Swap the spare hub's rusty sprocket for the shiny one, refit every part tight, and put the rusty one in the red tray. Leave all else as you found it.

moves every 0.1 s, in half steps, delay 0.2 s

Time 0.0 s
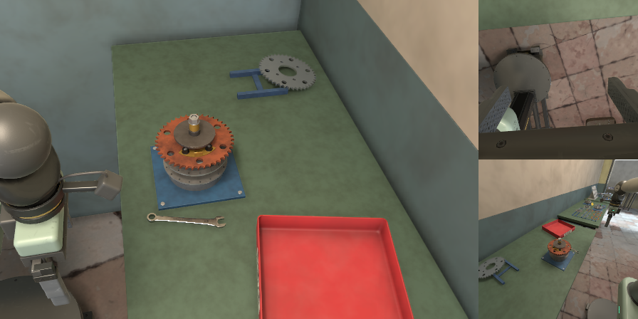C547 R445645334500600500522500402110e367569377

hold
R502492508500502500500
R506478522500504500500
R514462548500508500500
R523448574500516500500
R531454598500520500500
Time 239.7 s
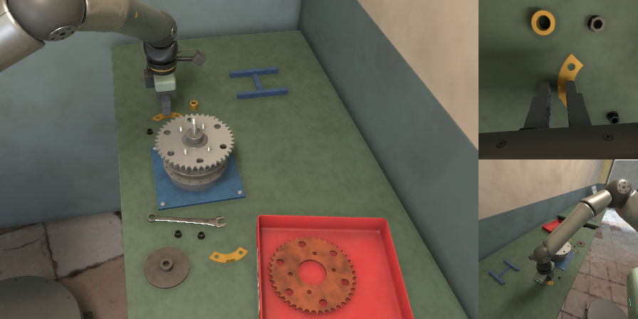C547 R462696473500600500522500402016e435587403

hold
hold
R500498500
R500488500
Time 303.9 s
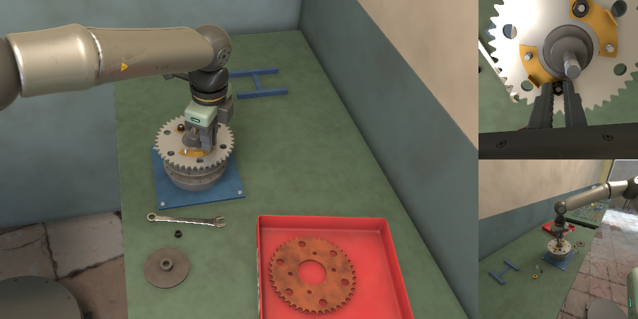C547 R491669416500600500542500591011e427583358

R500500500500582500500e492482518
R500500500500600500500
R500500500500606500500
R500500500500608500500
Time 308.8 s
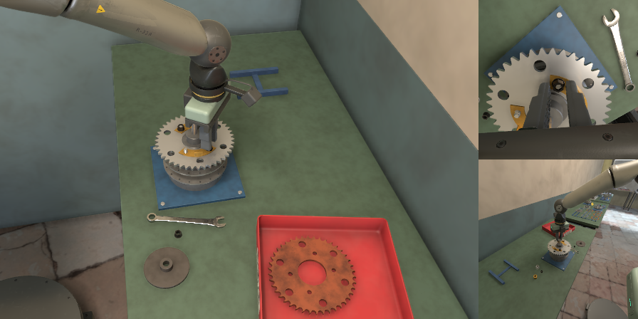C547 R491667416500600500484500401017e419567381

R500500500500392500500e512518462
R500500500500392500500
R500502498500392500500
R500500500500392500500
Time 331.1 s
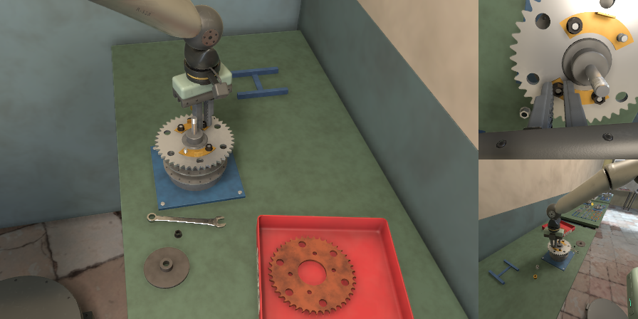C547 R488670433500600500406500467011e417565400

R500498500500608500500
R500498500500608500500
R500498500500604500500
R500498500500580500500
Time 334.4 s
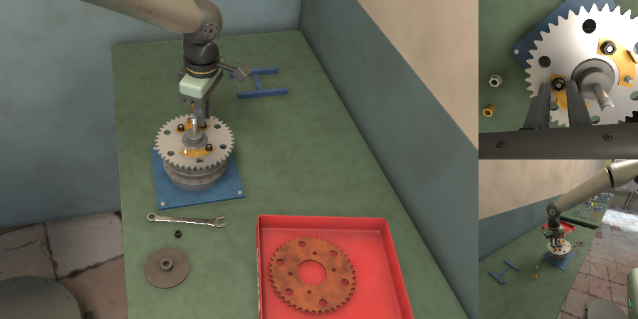C547 R488667433500600500484500401017e419567390

R500500500500392500500
R500500500500392500500
R500500500500392500500
R500500500500392500500e516520466
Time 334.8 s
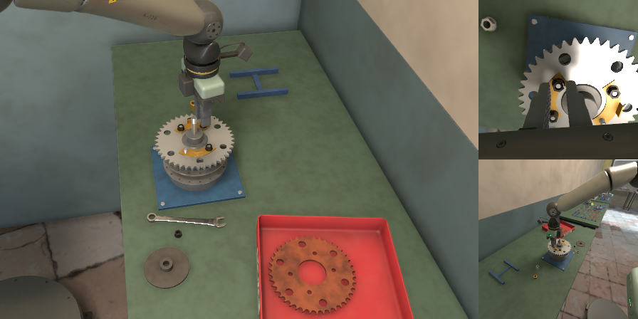C547 R488667433500600500562500421017e422569384

R500502500500392500500
R500502500500392500500
R500500500500392500500
R500500500500392500500e516526468
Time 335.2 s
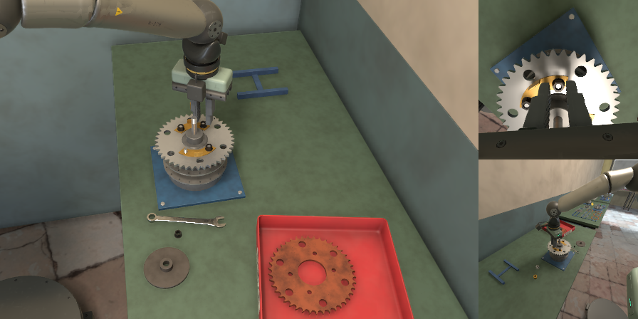C547 R488667433500600500600500492017e425574377

R500500500500390500500
R500500500500392500500
R500504500500408500500
R500514500500436500500
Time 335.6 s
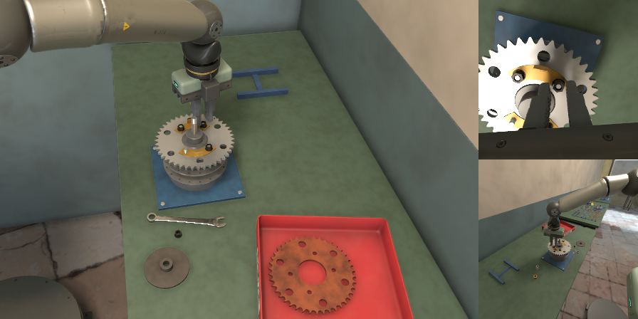C547 R487667433500600500573500568017e429579370

R500516500500464500500
R500508500500486500500e506512492
hold
hold
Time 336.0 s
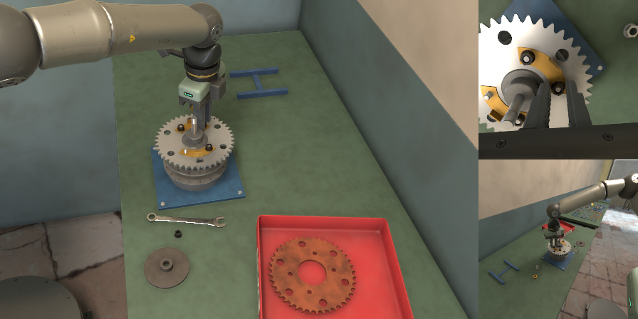C547 R488669433500600500539500592017e430583368

R500498500500500500483
hold
hold
hold
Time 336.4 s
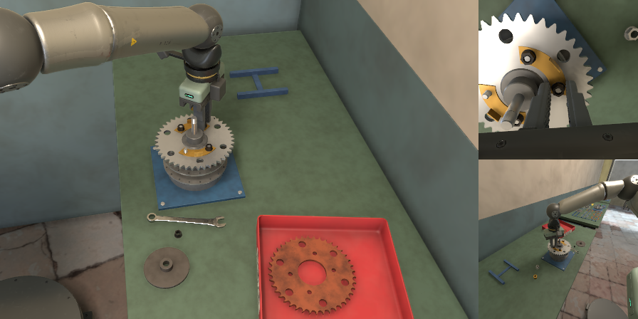C547 R487669433500600500539500592011e431583368

R500500500500510500500
R500500500500528500500
R500500500500554500500
R500500500500584500500
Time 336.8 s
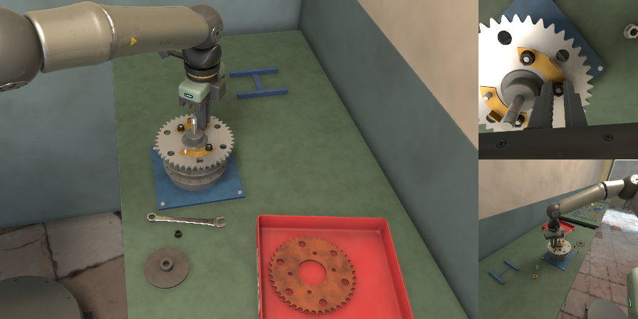C547 R487669433500600500548500588011e430582369

R500500500500602500500
R500500500500606500500e488478524
R500500500500606500500
R500500500500608500500
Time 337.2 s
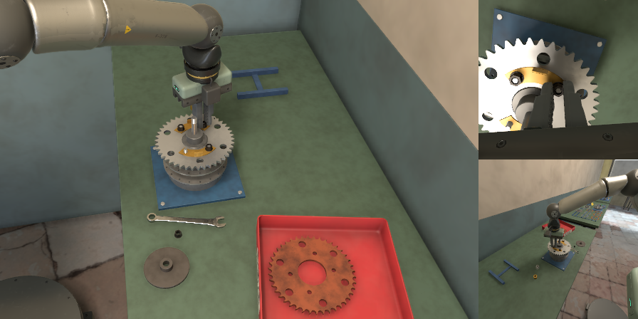C547 R488669433500600500593500536011e428577374

R500500500500608500500
R500500500500608500500e488482528
R500500500498608500500
R500500500500608500500
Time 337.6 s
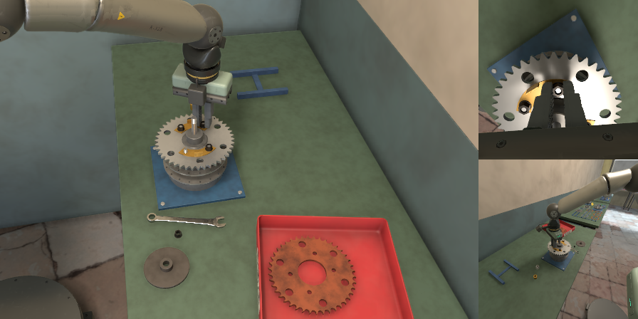C547 R488669433500600500590500456011e424572380

R500500500500606500500
R500500500500606500500
R498500500500608500500e488488528
R498500500500608502500
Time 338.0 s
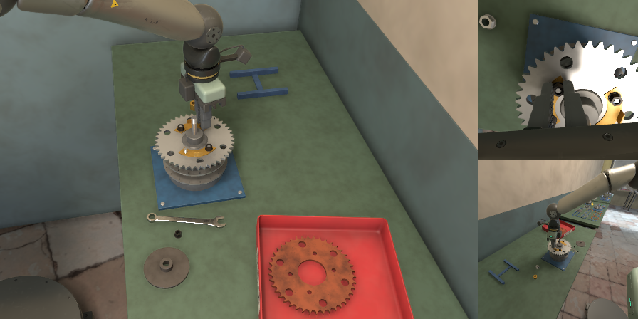C547 R488669433500600500530500404011e421568388

R498500500500608502500
R498500500500608500500
R498500500500606500500
R500500500500608500500e492494526
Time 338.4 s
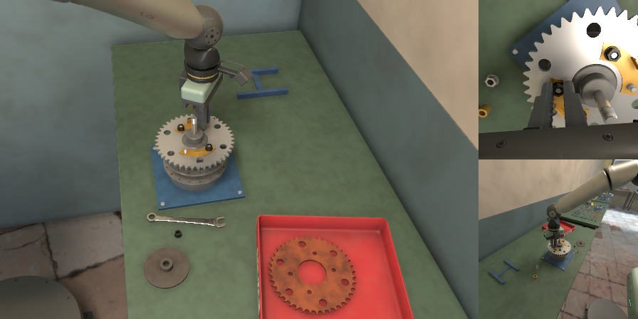C547 R488669433500600500450500413011e419566394

R500500500500608500500
R500500500500608500500
R500500502500608500500
R500500502500608500500
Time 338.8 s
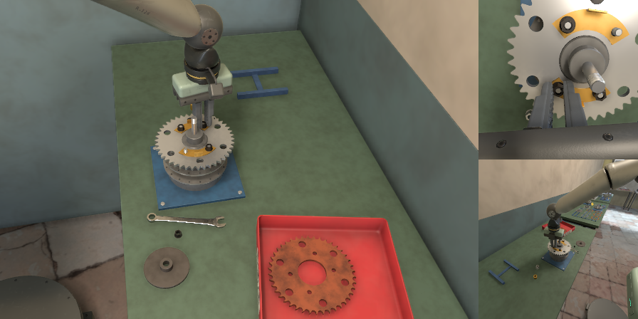C547 R488669433500600500403500477011e416565401

R500500502500606500500
R500500500500606500500e492500524
R500500500500592500500
R500500500500566500500
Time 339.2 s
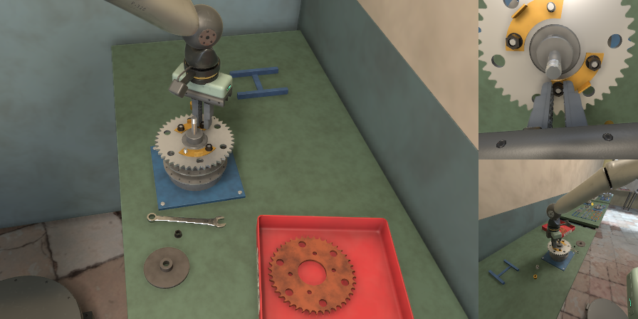C547 R488669433500600500417500555011e414564407

R500500500500540500500
hold
hold
R500500500500500500500
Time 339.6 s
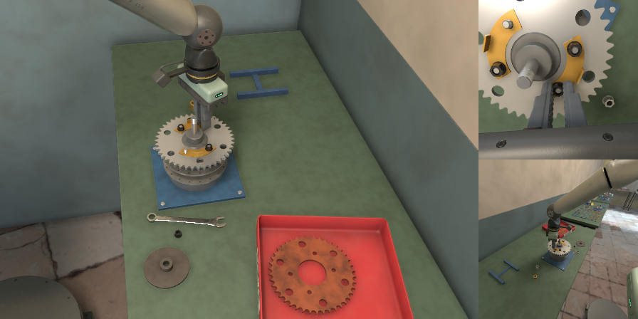C547 R487669433500600500440500580011e413564410

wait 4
R500502500
hold
hold
R500502500500500500510
R500502500500500500506
hold
hold
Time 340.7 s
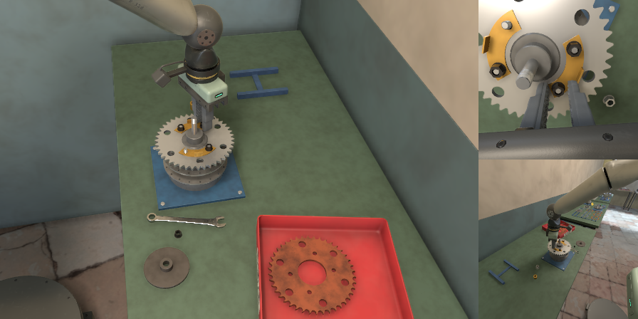C547 R488670433500600500440500580019e413564410

R500494500500492500500
R500486500500476500500
R500486500500448500500
R500494500500418500500
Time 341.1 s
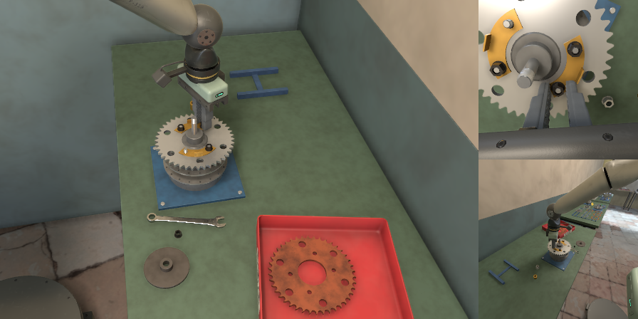C547 R487668433500600500433500575017e413564409

R502498500500398500500
R500500500500392500500e514502466
R500500500500392500500
R500500498500392500500
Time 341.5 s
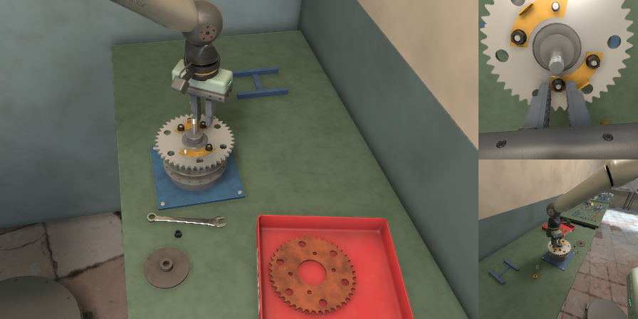C547 R488667433500600500401500513017e415564403

R500500500500392500500
R500500500500392500500
R500500500500392500500
R500500500500392500500e514510466
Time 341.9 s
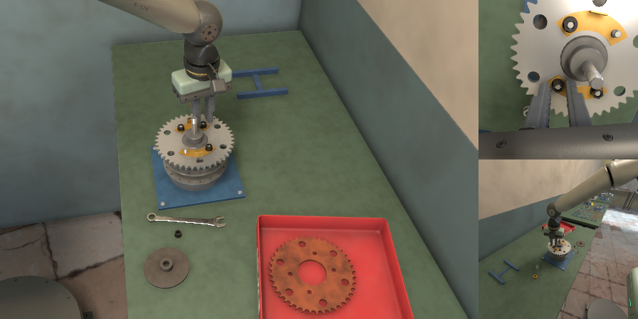C547 R488667433500600500423500436017e417564397

R500502500500392500500
R500500500500392500500
R500500502500392500500
R500500500500392500500e516516468
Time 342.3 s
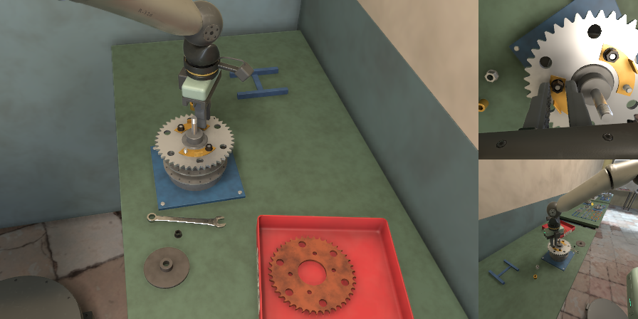C547 R488667433500600500495500400017e419566390

R500500500498392500500
R500500500498392500500
R500502502500392500500
R500500498500392502500e516520464
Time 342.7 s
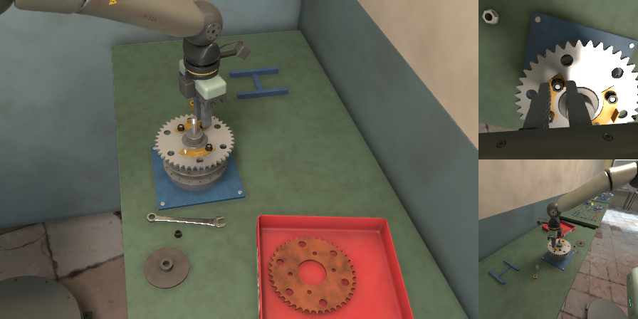C547 R488667433500600500570499428017e422570384

R500500498500392500500
R500500500500392500500
R498500502500390500500
R500500500500390500500e516528468
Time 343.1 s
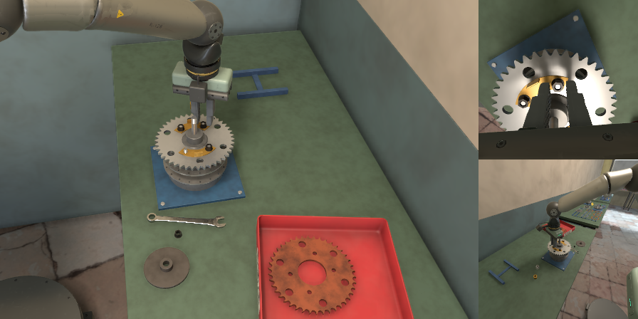C547 R488667433500600500600500502017e425574377

R502502498500392500500
R500502500500392500500
R498504502500408500500
R500512500500436500500
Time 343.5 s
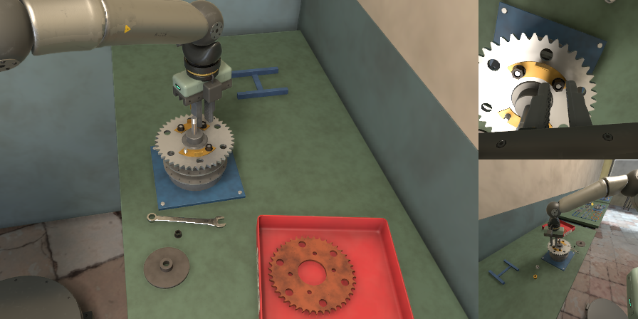C547 R488668433500600500566500575017e429580371

R500514500500464500500
R500508500500486500500
hold
hold
